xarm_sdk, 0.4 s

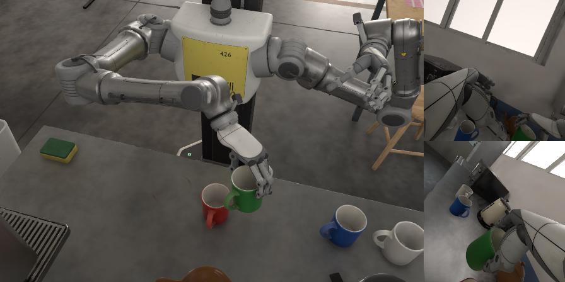R 550 212 195, 28 12 -95, 45 86 24, 75, tips 11 6 134, 25 100 138, 7 94 136, -11 98 131. L 351 391 354, 73 -58 -36, -68 -64 -35, 104, tips 9 10 133, 25 -112 135, 7 -113 135, -11 -113 131. Camera 1032 257 893, -63 -18 -76, -28 96 0
right.set_servo_cartesian([550.0, 212.1, 195.5, 165.8, 10.7, 149.5])
right.set_gripper_position(614)
right.move_thumb(11.3, 6.0, 134.1)
right.move_index(25.0, 99.9, 138.2)
right.move_middle(6.5, 94.4, 135.6)
right.move_ring(-11.2, 97.8, 131.2)
left.set_servo_cartesian([350.6, 390.7, 353.7, -136.0, -59.5, -86.5])
left.set_gripper_position(850)
left.move_thumb(8.8, 9.9, 133.1)
left.move_index(24.9, -112.5, 134.8)
left.move_middle(6.5, -112.5, 135.3)
left.move_ring(-11.4, -113.1, 131.3)

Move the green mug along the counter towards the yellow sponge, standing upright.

right.set_servo_cartesian([541.3, 110.0, 196.2, 167.6, 11.1, 147.1])
right.set_gripper_position(493)
right.move_thumb(13.0, 42.0, 129.0)
right.move_index(24.2, 93.0, 139.1)
right.move_middle(6.4, 82.0, 134.1)
right.move_ring(-11.2, 97.6, 131.2)
left.set_servo_cartesian([350.1, 391.0, 353.8, -135.9, -59.4, -86.5])
